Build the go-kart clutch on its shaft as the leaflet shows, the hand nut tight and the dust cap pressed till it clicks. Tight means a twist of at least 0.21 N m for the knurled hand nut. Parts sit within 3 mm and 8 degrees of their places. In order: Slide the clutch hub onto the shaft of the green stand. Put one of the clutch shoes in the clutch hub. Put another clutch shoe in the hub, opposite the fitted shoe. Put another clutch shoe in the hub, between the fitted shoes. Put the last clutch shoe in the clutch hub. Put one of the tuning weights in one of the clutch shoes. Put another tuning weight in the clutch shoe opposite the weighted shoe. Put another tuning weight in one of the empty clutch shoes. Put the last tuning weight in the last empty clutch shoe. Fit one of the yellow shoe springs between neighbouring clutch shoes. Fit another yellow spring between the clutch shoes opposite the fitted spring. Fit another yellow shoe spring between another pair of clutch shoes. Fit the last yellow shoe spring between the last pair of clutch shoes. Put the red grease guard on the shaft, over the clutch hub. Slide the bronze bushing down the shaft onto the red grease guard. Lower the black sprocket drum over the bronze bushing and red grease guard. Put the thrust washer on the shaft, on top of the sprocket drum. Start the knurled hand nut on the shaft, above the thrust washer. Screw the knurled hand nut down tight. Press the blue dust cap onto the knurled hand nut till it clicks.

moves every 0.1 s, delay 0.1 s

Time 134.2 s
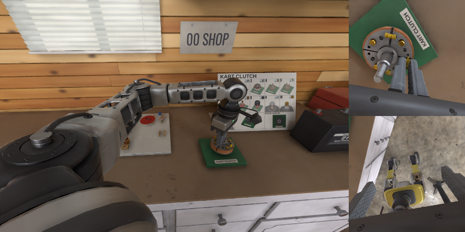C533 R574503250500600500564500423110e595481190 L546589339500600500431500427006e474540342 E550533

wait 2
L500502500
L500504500500500501500
L500506500
L500507500
L500507500
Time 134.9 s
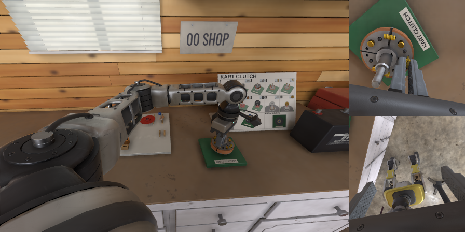C533 R574503250500600500564500423110e595481190 L546590339499600500431499427006e475541342 E550533

L500507500
hold
hold
L499501500500500500510
L499501500500500500504
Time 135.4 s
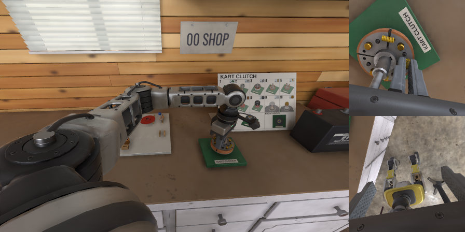C533 R574503250500600500564500423110e595482190 L546593339499600500431499427008e474542342 E550533

L500499501
L501493501
L501484500
L500471499
L498461499e499481502
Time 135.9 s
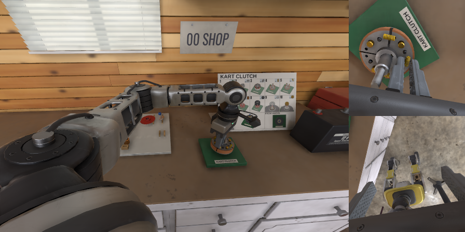C533 R574503250500600500564500423110e595481190 L546588339499600500431499427010e475540342 E550533

L488457501500498500500e492481502
L475461502500495500503e480484502
L460476503500492500500
L447492504500490500500
L441502504500489500500
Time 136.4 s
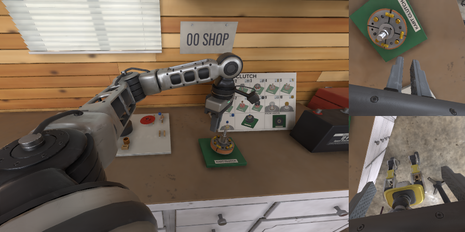C533 R574503250500600500564500423110e595482190 L532570340500600500438500422013e459533342 E550533

L440506504499488500500
L440508504499488501500
L440508504500488501500
L440508503500488500500
L440508504500488500500
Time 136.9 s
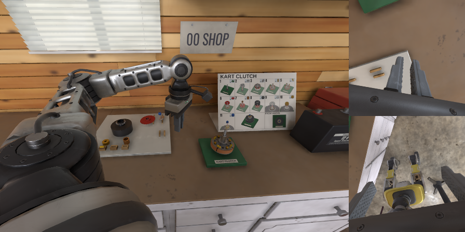C533 R574503250500600500564500423110e595481190 L499573342500600500457500410013e426531329 E550533

L440508504500489501500
L441509504499489501500e457492456
L441508504499488500500
L440508504500488500500
L440508503500489501500
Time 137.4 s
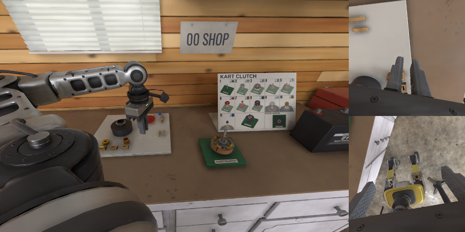C533 R574503250500600500564500423110e595482190 L467578344500600499479500402013e403525304 E550533

L441508504500489501500
L443509504500489500500e485498461
L446511504500489500500e489500467
L450514503501490501500e493500474
L456516503500491501500e495500480
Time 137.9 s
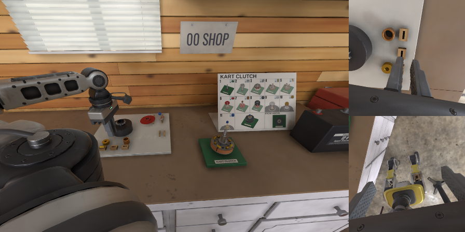C533 R574503250500600500564500423110e595481190 L435583346500600500499500400013e396524285 E550533

L470517502500494500500e498501490
L484515501500497500500e499503496
L494509501
hold
hold
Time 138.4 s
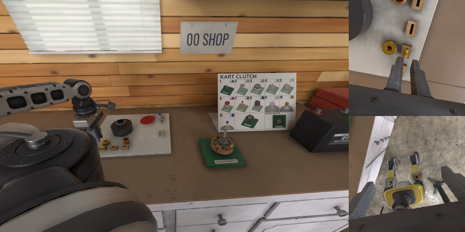C533 R573503250500600500564500423110e595482190 L424591347500600500507500400013e395525282 E550533

hold
L500506500
L500513501
L500518501500501500500
L500520500
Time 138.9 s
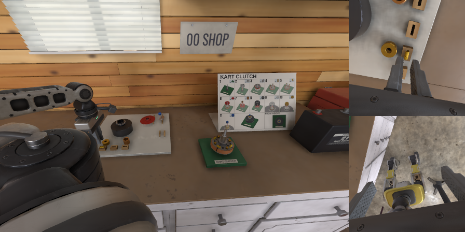C533 R574503250500600500564500423110e595482190 L424595347500600500506500400013e395525283 E550533

L500518500
L501513500
L501507500
L500503500
hold
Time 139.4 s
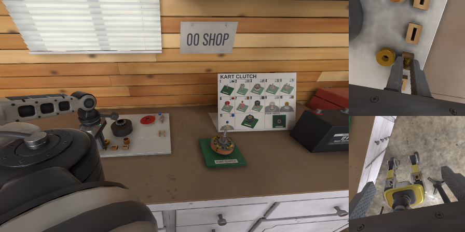C533 R574503250500600500564500423110e595482190 L424602347500600500506500400013e396526284 E550533

hold
L500500500500500500487
hold
hold
hold
L500499500
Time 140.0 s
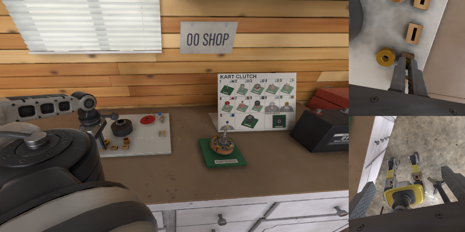C533 R574503250500600500564500423110e595482190 L424602347500600500506500400006e396526284 E550533

L500496500
L500492500
L500487500
L500483500e499501496
L500484500e499501496
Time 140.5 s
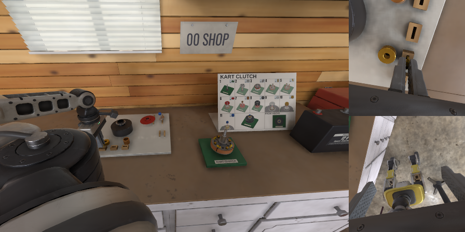C533 R574503250500600500564500423110e595481190 L424597347500600500506500400006e395526283 E550533

L500488500
L500494500
L500498500
hold
hold
L500492500
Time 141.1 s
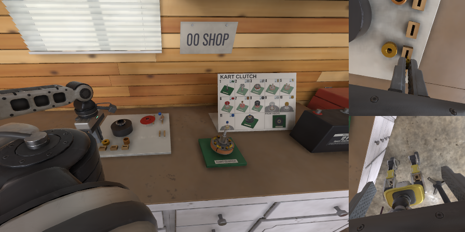C533 R574503250500600500564500423110e595482190 L424593347500600500506500400006e395525282 E550533

L502481500
L511469500500502500500
L522461501500504500500
L538467502500506500500
L551478502500508500500e509501531
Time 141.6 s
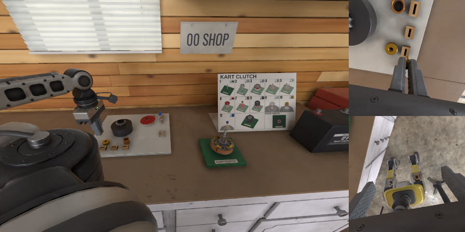C533 R574503250500600500564500423110e595482190 L431578347500600500502500400006e396522286 E550533

L559487502500509500500e512504538
L561491502500510500500e516506543
L561494502500510500500
L562494502500510499500
L561495502500510499500
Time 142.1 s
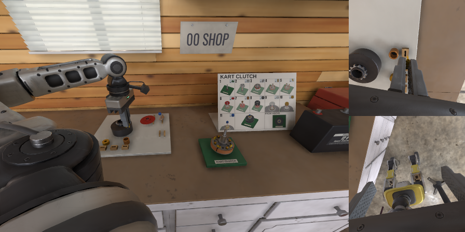C533 R573503250500600500564500423110e595482190 L463572349499600500484500401006e407525310 E550533

L561495502500510500500
L561495502500510500500
L561494502500509499500
L561494502500509499500
L562494502500510500500
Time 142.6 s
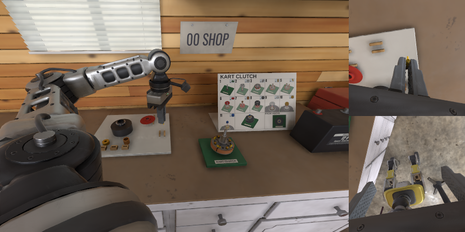C533 R574503250500600500564500423110e595481190 L497569350500600500466500406006e432532333 E550533

L562494502501510500500e560506525
L561495501501510499500
L560495501500510499500
L559496502500510500500e556493507
L557498502501509500500e554489502
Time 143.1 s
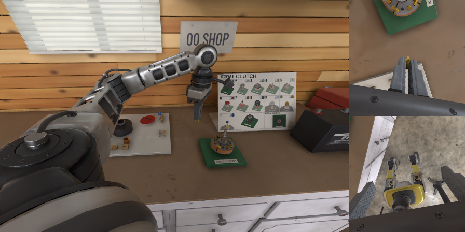C533 R574503250500600500564500423110e595481190 L530566350500600499449499414006e466533342 E550533

L554501502501509499500
L549507502500508499500
L542514502501507499500
L526525502501504499500
L510535501
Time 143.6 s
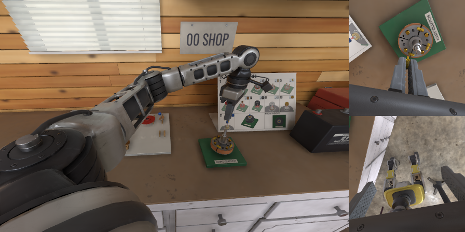C533 R574503250500600500564500423110e595482190 L557570351500600500437500422006e488533340 E550533

L501538501500501499500
L499536501
L500528501500500500500
L500519501
L499509500
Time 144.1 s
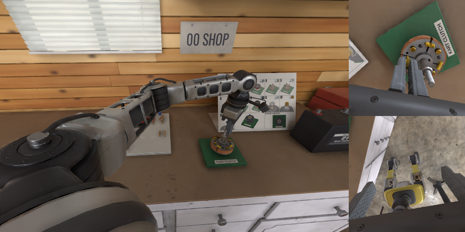C533 R574503250500600500564500423110e595482190 L558587352500600500436500423006e487541339 E550533

hold
L500500500
hold
hold
L500502500
L500505500
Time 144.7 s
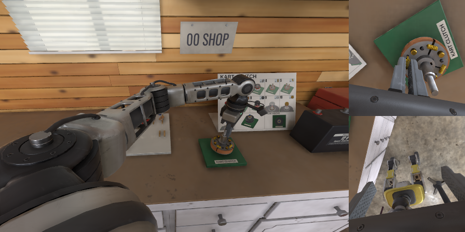C533 R574503250500600500564500423110e595482190 L558589352500600500436500423006e487541339 E550533

L500507500
L500507500
L500507500
L500506500e501498501
L500504500
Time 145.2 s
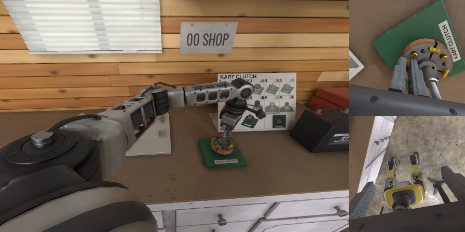C533 R574503250500600500564500423110e595481190 L558592352500600500436500423006e487542339 E550533

hold
L500502501
hold
L500502500500500501510
L500502500500500501504
hold
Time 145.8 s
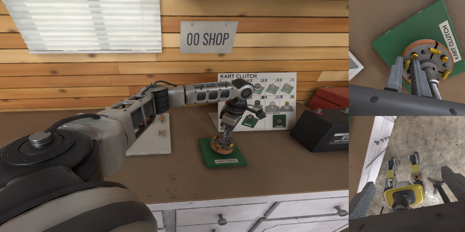C533 R574503250500600500564500423110e595481190 L558592352499600500436500423016e487541339 E550533

hold
hold
hold
hold
hold
L500499500
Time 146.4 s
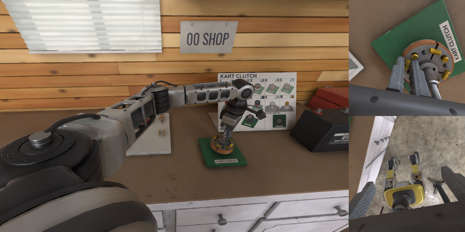C533 R574502250500600500564500423110e595481190 L558592352499600500436500423010e487541339 E550533

L500493500
L500484500
L500471500
L499460501
L490457506500498499500
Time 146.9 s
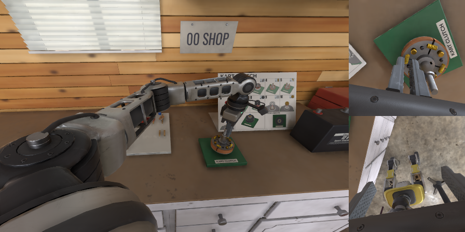C533 R574502250500600500564500423110e595481190 L558583352499600500436500423010e488536340 E550533

L478462512500495499536
L464477520500491499500
L453493526500489498500
L448503528499488498500e451500504
L447507528499488498500
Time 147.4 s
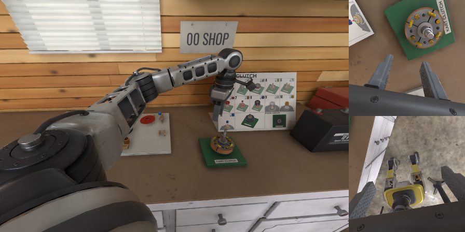C533 R574502250500600500564500423110e595481190 L540570361502600500448502414046e469533343 E550533

L448508528500488498500
L448509528500487499500
L448509528500487499500
L448509529500488498500
L448509529500488498500
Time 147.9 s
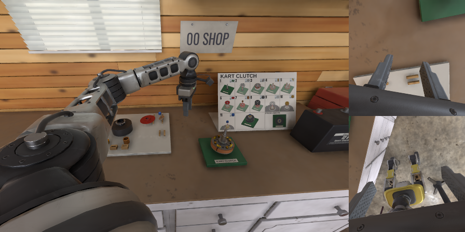C533 R574502250500600500564500423110e595481190 L511575377506600501470503405046e446534339 E550533

L448509528499488498500
L448509528499488498500
L448510528500487498500
L450511526500488499500
L453513525500489499500
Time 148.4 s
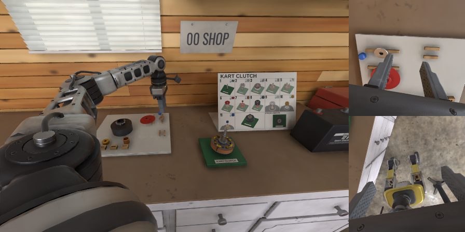C533 R574502250500600500564500423110e595481190 L482580392510600501493502400046e434533334 E550533

L458517523500490498500
L464520520499491499500
L476520513500494500500e501501501
L488518507e500499500
L496510502500499500500
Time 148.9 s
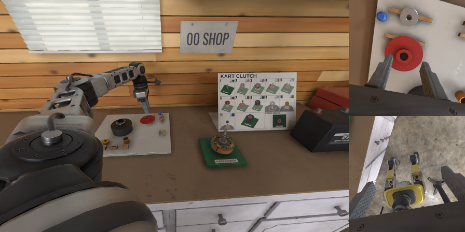C533 R573503250500600500564500423110e595481190 L464590402511599502509501400046e433534333 E550533

L500503500
hold
hold
L500506500
L500513500500501500500
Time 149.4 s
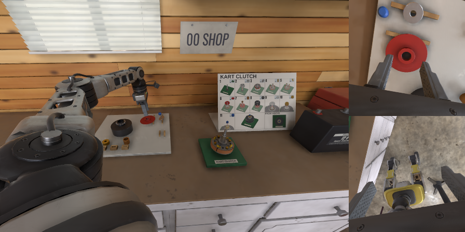C533 R574503250500600500564500423110e595482190 L463593403511599502509501400046e433535334 E550533

L500519500
L500520501
L500518500
L500514500
L500507500
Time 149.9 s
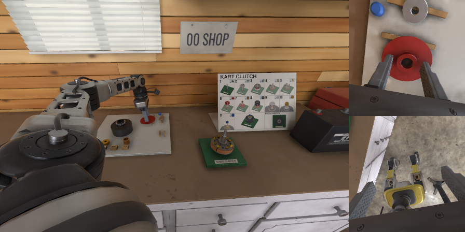C533 R574503250500600500564500423110e595482190 L463603403511599502508501400046e434537334 E550533

L500502500
hold
L500500500
L500500500501500500460
L500500500501500500460
L500500500500500500466
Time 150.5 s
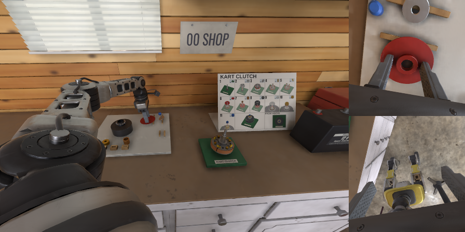C533 R574503250500600500564500423110e595482190 L463603403511599503508502400034e434537334 E550533

L500500500
L500499500
L500496500
L500491500
L500486500
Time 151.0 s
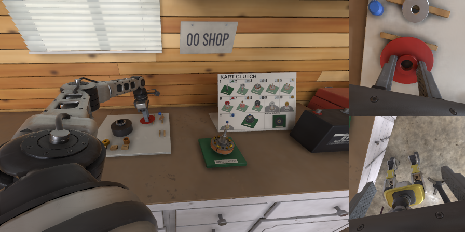C533 R574503250500600500564500423110e595482190 L463602403511599502508501400034e434537334 E550533

L500483500
L500485500
L500488500
L500493500
hold
